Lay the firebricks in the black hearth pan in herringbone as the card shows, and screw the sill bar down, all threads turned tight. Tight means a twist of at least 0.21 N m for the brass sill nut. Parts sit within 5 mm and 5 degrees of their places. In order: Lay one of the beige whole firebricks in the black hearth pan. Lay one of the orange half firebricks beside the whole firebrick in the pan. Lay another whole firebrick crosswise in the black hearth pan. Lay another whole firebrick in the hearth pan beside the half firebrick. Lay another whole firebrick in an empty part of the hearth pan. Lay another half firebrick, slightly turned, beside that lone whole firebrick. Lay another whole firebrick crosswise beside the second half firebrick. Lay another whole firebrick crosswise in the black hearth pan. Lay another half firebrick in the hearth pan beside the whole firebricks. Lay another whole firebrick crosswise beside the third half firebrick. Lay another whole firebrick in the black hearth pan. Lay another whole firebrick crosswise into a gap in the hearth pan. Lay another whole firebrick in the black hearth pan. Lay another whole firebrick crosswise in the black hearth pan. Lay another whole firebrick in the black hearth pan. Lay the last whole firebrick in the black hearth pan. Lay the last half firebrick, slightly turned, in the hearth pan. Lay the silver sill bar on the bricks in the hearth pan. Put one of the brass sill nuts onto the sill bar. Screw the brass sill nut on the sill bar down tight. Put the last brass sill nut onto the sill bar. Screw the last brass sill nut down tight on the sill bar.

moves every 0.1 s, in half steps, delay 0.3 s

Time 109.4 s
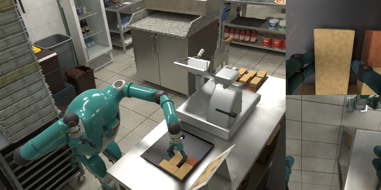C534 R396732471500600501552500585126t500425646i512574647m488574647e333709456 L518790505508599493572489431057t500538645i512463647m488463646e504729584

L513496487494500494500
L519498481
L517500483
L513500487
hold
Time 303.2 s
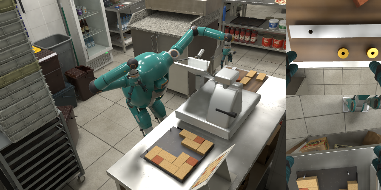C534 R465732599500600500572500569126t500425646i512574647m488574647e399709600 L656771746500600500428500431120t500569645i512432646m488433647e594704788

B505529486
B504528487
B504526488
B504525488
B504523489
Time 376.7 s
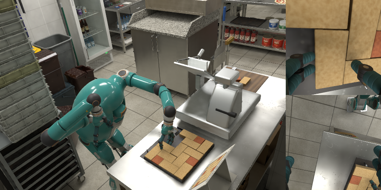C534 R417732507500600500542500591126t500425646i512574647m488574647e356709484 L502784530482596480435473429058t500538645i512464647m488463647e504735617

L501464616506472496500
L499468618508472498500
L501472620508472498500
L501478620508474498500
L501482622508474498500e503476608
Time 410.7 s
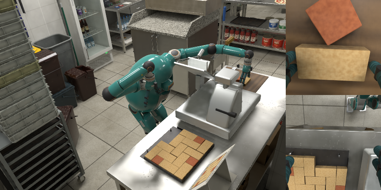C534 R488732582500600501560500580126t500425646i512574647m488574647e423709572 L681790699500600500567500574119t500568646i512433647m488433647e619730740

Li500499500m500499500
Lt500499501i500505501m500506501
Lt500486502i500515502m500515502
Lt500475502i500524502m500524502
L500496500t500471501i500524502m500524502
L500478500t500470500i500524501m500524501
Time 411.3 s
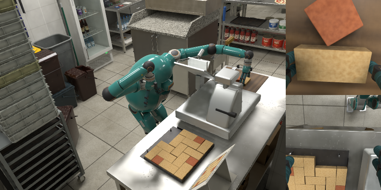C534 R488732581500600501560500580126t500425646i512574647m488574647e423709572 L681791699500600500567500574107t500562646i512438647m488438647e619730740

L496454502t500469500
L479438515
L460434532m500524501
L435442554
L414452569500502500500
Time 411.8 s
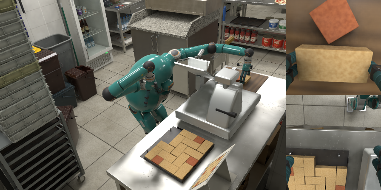C534 R488732581500600501560500580126t500425646i512574647m488574647e423709572 L679783700500600500567500574105t500561646i512439647m488439647e618726744

L403460576
L401462576500502500500t500471500
L401466576
L399472578500502502500
L399476578
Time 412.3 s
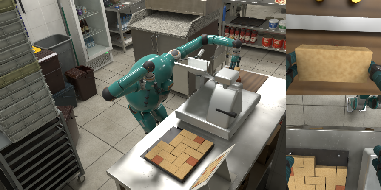C534 R488732582500600501560500580126t500425646i512574647m488574647e423709572 L656770718501600500568499573105t500561646i512439647m488439647e605716773

L399478578500502502500e395460572
L401484576t500472500i500523501m500523501e392468564
L408488571500502502500e391474552
L429492556e412482535
L452494537e439492520
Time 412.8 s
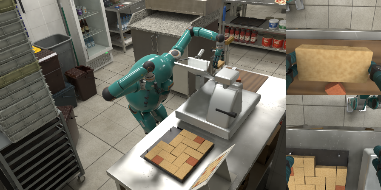C534 R488732582500600501560500580126t500425646i512574647m488574647e423709572 L629764739501600500569499572105t500561646i512439647m488439647e577704794

L477496519t500473501i500521502m500521502
Lm500521501
Lt500474501
Lt500473501
L500498500
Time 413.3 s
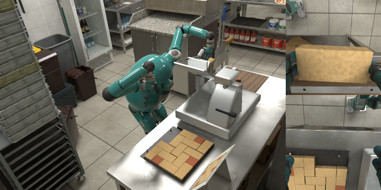C534 R488732582500600501560500580126t500425646i512574647m488574647e423709572 L617763748501600500570499572105t500562646i512439647m488440647e562702800

B499498500
B498495501
B497492501
B495490501
B494487501
B492483502
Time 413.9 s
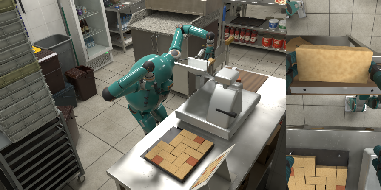C534 R487732581500600500560500580126t500425646i512574647m488574647e422709571 L616763748500600500569500572105t500562646i512439647m488440647e560702799

B491480503
B490478503
B489475503
B488473503
B487471503
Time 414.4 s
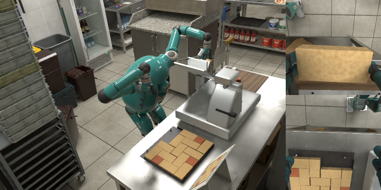C534 R479732576500600500559500581126t500425646i512574647m488574647e413709565 L607763744500600500569500572105t500562646i512439647m488440647e550702794

B486469503
B486467504
B485466504
B484464504
B483463504
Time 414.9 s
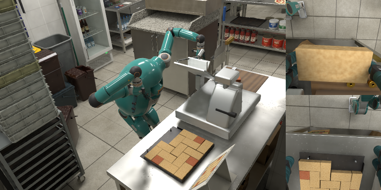C534 R465732567500600500558500581126t500425646i512574647m488574647e399709555 L591763737500600500568500573105t500562646i512439647m488440647e533702786

B483462505
B483462505
B483461505
B483461504
B483461504
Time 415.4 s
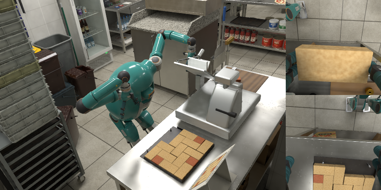C534 R448732556500600500557500582126t500425646i512574647m488574647e382709543 L571763728500600500567500574105t500562646i512439647m488440647e512702776

B483462505
B483463505
B484464504
B484464504
B485466504
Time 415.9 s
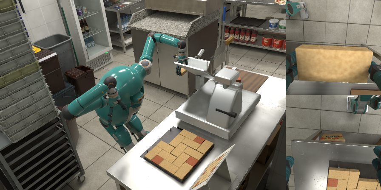C534 R430732544500600501555500583126t500425646i512574647m488574647e364709530 L550763718500600500565499576105t500562646i512439647m488440647e490702765

B485468504
B486469504
B487471503
B489474503
B490476503
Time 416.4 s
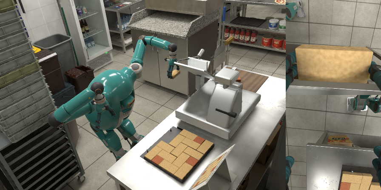C534 R414732533500600501554500584126t500425646i512574647m488574647e349709518 L531763708500600500564499577105t500562646i512439647m488440647e471702755

B490478503
B491481502
B493485502
B494487501
B496490501
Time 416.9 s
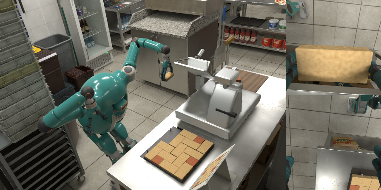C534 R403732524500600501553500585126t500425646i512574647m488574647e339709509 L518763701500600500563499577105t500562646i512439647m488440647e459702747

B497493501
hold
hold
hold
hold
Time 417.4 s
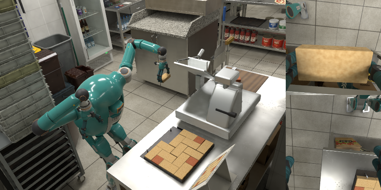C534 R398732521500600501553500585126t500425646i512574647m488574647e335709506 L513763698500600500563499578105t500562646i512439647m488440647e454702745

hold
L491492477
L485486453
L475478422500502500500
L466472398
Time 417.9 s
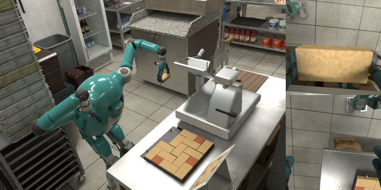C534 R399732521500600500553500585126t500425646i512574647m488574647e335709506 L513763698500600500563499578105t500562646i512439647m488440647e455702745

L465472384500502502500e592520471
L467474378500502502500
L470476374
L472480374498502502500
L478486372e627534387
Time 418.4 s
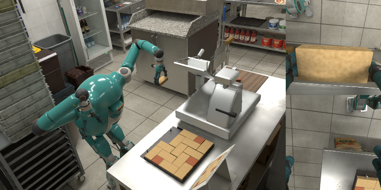C534 R399732521500600500553500585126t500425646i512574647m488574647e335709506 L505757673500600501564499577105t500562646i512439647m488440647e475705738

L482490371500502500500e612524367
L486496369
L488502367e564502366
L494508369498502502500i500520501m500520501e536478374
L502512372498502500500e524484375
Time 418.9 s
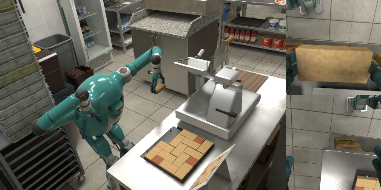C534 R399732521500600500553500585126t500425646i512574647m488574647e335709506 L498753638500600501565499576105t500562646i512439647m488440647e508713705

L510520372e519504377
L514526373498502500500
L521536377
L529544382498502500500
L537550386
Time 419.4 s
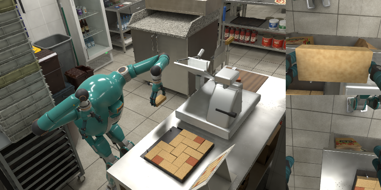C534 R399732521500600500553500585126t500425646i512574647m488574647e335709506 L498757602500600501566499575105t500561646i512439647m488439647e515713670

L543556392498502498500
L548562401
L549562411498502500500
L542550434
L531534458496502498500
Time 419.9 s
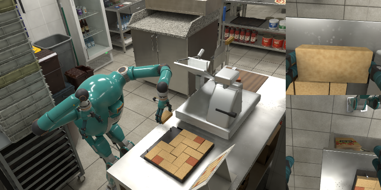C534 R399732521500600500553500585126t500425646i512574647m488574647e335709506 L507770570500600501567499574105t500561646i512439647m488439647e510721641

L519516479496502498500
L508504494t500474501i500519501
hold
hold
L502514500
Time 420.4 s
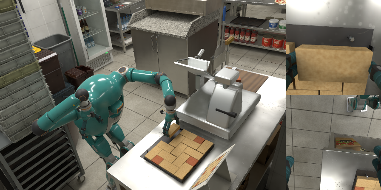C534 R399732521500600500553500585126t500425646i512574647m488574647e335709506 L515780557500600500568500573105t500561646i512439647m488439647e505726631

L502530500
L502540500
L502538498t500475502m500519502
L504530496
L504522496t500482502i500514502m500514502
